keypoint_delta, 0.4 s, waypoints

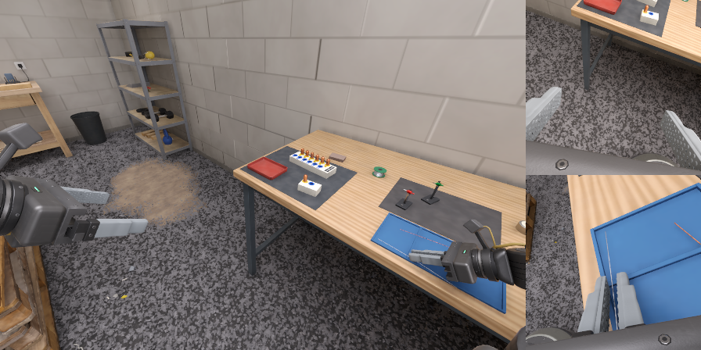R 423 505 373, -57 58 58, 77 12 63, 10. L -245 243 268, 41 64 65, 84 2 -55, 110. Base. Camera 1345, 0 54 84, 100 0 0

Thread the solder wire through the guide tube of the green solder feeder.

R508500507496500497503502502 L500500501 B500500500
